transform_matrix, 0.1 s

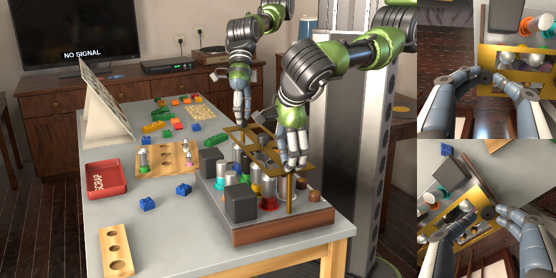R 309 -154 191, 0 1 -100, -92 -39 0, 33, tips 0 -26 146, 12 24 146, -12 24 146. L 475 77 179, 0 0 -100, -60 -80 0, 20, tips 0 19 145, 12 -18 146, -12 -18 147. Base. Camera 1205 448 570, -72 -58 -38, -61 79 -6
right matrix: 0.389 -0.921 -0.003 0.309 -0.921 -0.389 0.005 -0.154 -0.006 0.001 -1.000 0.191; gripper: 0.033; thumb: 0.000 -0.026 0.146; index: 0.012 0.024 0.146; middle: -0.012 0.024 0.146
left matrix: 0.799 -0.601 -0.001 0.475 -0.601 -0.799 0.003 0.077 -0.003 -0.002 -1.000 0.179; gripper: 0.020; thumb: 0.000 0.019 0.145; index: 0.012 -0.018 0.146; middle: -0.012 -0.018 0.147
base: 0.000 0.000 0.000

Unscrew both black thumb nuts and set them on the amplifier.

right matrix: 0.378 -0.926 -0.004 0.310 -0.926 -0.378 0.005 -0.154 -0.006 0.002 -1.000 0.179; gripper: 0.024; thumb: 0.000 -0.022 0.146; index: 0.012 0.020 0.146; middle: -0.012 0.020 0.146
left gripper: 0.002; thumb: 0.000 -0.008 0.131; index: 0.012 0.003 0.138; middle: -0.012 0.004 0.137
